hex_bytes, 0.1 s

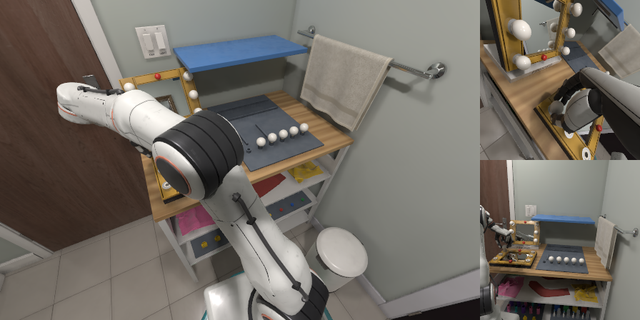R -322 498 556, 0 100 0, 63 0 77, 32, tips 21 39 176, 34 92 178, 9 91 177, -14 60 79, -31 60 72. Base. Head -20 45. Camera 584, 0 71 71, 100 0 0

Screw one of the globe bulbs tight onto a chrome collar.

7FF8027FB8087E9816C097F97E88067FD810805800813804800800800800800800800800800800800
